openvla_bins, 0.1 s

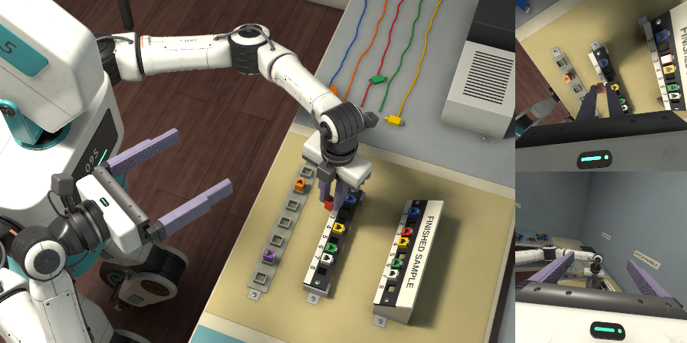R -91 -13 1043, 79 -48 39, 61 56 -56, 128. L 152 58 1445, 1 56 83, 78 52 -36, 22. Camera 1329, -2 -56 -83

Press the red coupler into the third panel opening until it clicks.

128 128 128 128 128 128 255 134 131 128 128 120 118 0
